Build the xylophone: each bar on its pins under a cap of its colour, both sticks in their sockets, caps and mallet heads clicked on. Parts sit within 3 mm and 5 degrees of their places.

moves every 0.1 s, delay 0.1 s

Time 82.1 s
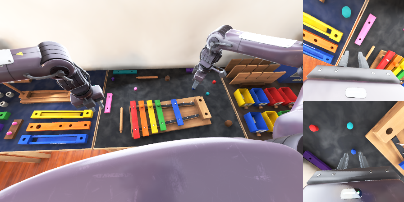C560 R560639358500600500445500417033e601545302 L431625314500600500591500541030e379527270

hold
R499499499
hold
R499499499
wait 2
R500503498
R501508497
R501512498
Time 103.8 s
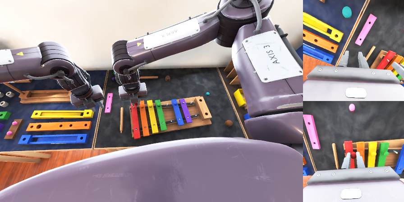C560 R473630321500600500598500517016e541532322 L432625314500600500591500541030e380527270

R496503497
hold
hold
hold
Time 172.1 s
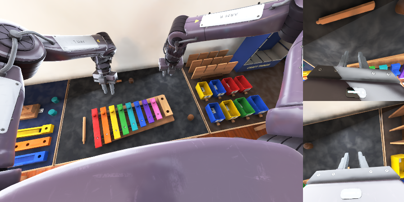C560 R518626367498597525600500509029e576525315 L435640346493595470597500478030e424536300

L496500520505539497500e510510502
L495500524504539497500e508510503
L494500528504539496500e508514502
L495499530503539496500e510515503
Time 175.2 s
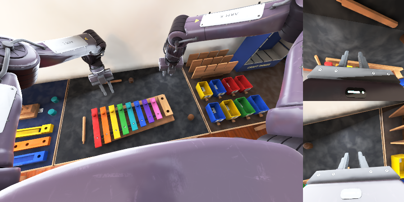C561 R518626367498597525600500509029e576525315 L435639345519592466587500548030e416543299

L498499519496461496500e493515498
L498499523497461495500e489515495
L496498528498461496500
L495499530499461496500
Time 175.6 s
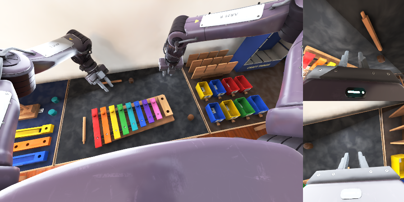C561 R518626367498597525600500509029e576525315 L434640356544588482538500593030e409551296

L495500529500464495500
L494499526500469496500
L496498518500479497500
L499499509501489498500
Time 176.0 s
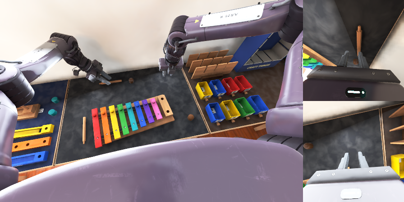C560 R518626367498597525600500509029e576525315 L432640369553585506488501599030e403557292

L500499502501496500500
L501499498
hold
hold
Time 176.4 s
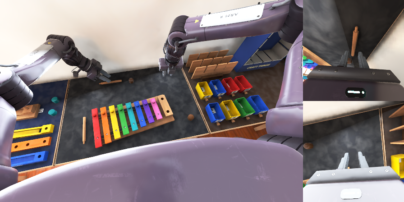C560 R518626367498597525600500509029e576525315 L431640371553584510482500598030e402558291

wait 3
L502499498
hold
L502499498
hold
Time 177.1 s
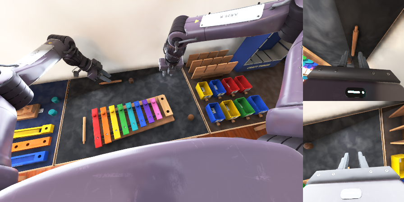C560 R518626367498597525600500509029e576525315 L432640371553584510482500598030e402558292

hold
L501498497
L501498495500502500500
L502498489500509501500
L504499481500517502500
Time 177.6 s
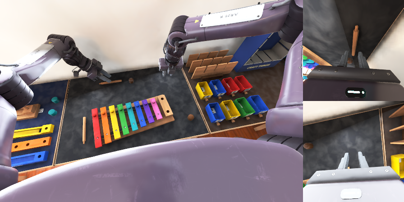C560 R518626367498597525600500509029e576525315 L432640370553584508485500599030e402557292

L506500472500526504500
L506500465500534505500
L507499464501538505500
L505499466502539505500
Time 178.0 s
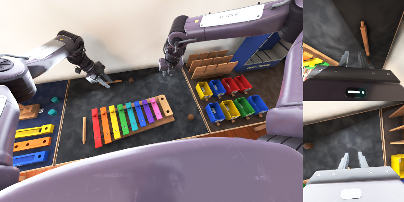C561 R518626367498597525600500509029e576525315 L434640357545588483536500593030e409551296

L503500469502539504500
L502500473503539504500
L502500478504539504500
L500500483504539503500
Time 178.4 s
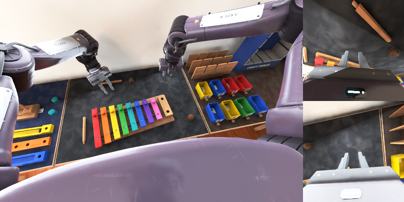C561 R518626367498597525600500509029e576525315 L435640347526591468578500563030e414545298

L499500489505539502500
L498500495505539502500e520491505
L498500501505539501500e519497505
L497499506505538500500e515501504
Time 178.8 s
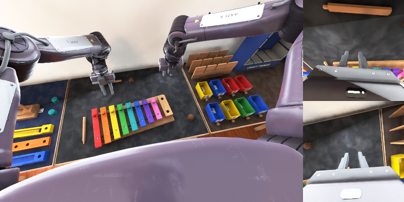C560 R518626367498597525600500509029e576525315 L434640344500594467600500500030e422537300

L496499511505539499500e513502503
L496500516505539498500e511504503
L495500521505539497500e511506502
L495500524504539497500e509509503
